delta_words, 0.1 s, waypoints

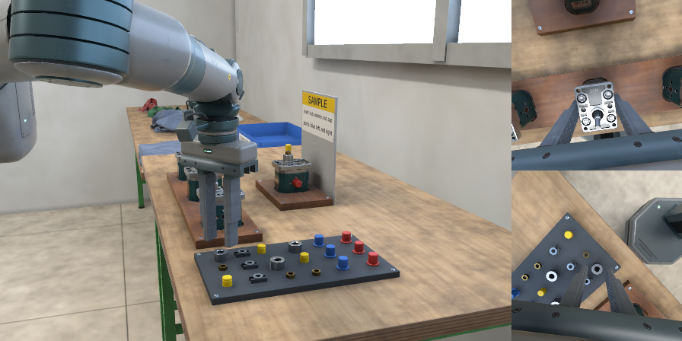R -63 313 782, 0 100 1, -80 -1 60, 37. L -125 298 1125, -1 100 0, 27 0 -96, 67. Base. Camera 368, 0 25 97, 100 1 0

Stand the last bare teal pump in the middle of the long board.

R left 1 down 6 tipaway 0 close 1 L up 4 ccw 1 close 10 B500500500
